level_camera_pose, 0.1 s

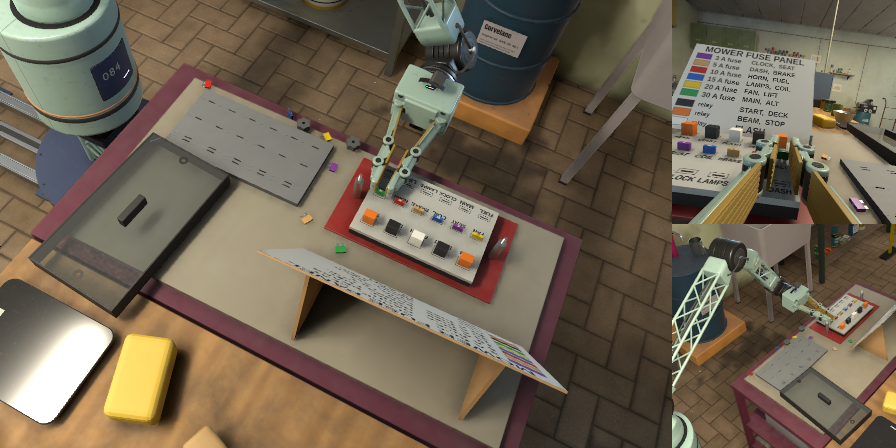R 161 868 588, -43 11 -90, -90 0 43, 17. Base. Camera 1800, 7 87 49, 100 -8 0
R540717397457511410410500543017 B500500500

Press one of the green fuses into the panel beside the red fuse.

R540719397457511410410500543000
